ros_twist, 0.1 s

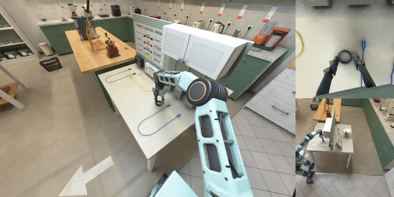R 420 544 29, 12 2 -99, 13 -99 -1, 49. Base. Head 48 47. Camera -27 194 670, 46 51 -73, 74 -67 0

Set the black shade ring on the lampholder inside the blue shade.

twist: {linear: {x: -0.019, y: -0.037, z: 0.140}, angular: {x: 0.00, y: 0.00, z: 0.00}}
gripper: {position: 0.041}
cmd_vel: {linear: {x: 0.000, y: 0.000}, angular: {z: 0.00}}
head: {pan: 0.00, tilt: 0.00}
